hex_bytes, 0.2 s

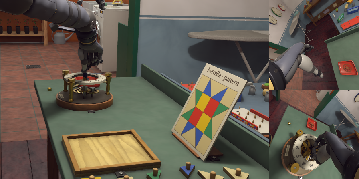R -153 324 1294, 1 100 0, 8 -1 100, 0, tips 17 36 106, 18 58 108, 7 43 75, -10 40 66, -21 39 59. L -176 120 1622, 0 100 0, -83 0 -56, 96, tips 15 12 123, 21 -106 124, 4 -106 125, -13 -107 122, -28 -104 102. Base. Camera 1230, 1 28 96, 100 -5 0

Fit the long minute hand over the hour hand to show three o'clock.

7F77FF83F800800800FFA800800800800800800800800800800800800800800800800800800800800800000800800800800800800800800800800800800800800800800800800
